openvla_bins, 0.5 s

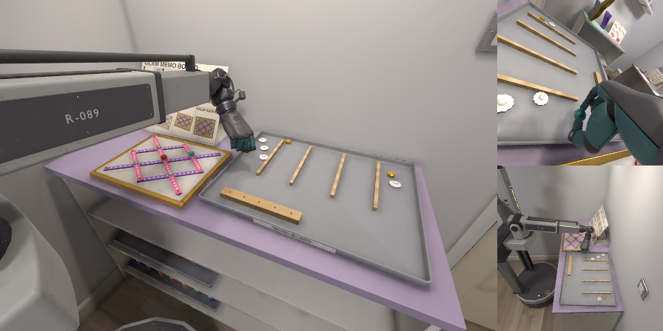R -17 -44 744, 1 81 59, 61 46 -65, 3, tips 18 31 104, 18 64 104, 7 33 72, -8 29 66, -17 31 58. Base. Camera 458, -1 -81 -58

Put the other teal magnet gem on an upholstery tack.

36 131 125 128 74 90 0 128 128 128 128 128 128 128 128 128 128 128 128 128 128 128 128 128 128
